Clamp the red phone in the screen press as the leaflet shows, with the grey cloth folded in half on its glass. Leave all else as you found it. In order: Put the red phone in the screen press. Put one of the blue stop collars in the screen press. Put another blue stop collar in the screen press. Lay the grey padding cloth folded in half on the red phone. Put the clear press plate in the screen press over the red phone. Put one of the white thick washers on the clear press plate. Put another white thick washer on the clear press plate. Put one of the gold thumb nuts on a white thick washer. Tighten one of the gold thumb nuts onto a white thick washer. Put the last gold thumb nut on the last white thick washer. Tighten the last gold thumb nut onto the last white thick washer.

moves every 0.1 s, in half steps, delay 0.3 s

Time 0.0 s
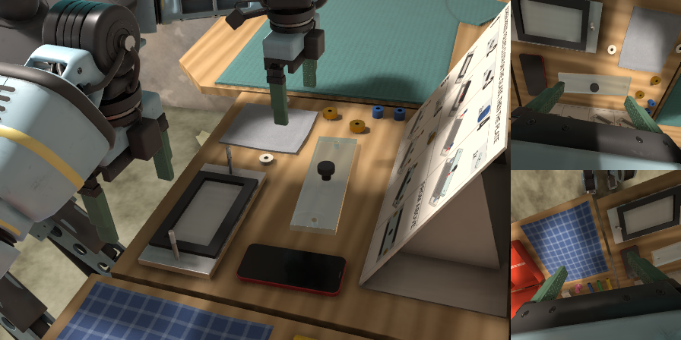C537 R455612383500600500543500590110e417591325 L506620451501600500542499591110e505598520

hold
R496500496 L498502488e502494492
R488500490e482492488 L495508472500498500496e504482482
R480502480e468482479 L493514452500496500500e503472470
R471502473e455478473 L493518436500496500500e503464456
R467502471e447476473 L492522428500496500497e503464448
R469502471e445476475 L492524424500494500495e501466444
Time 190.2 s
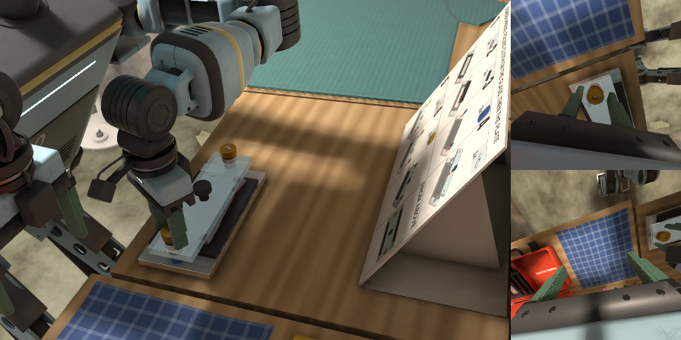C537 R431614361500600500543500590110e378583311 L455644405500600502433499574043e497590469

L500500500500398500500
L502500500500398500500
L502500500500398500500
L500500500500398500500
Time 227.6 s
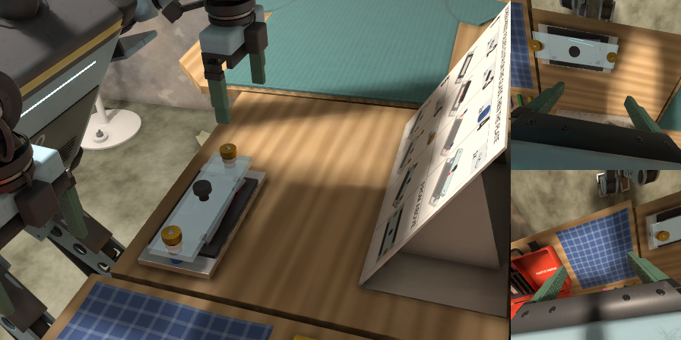C537 R431614361500600500543500590110e378583311 L485611442501600500542499591110e503572514

done
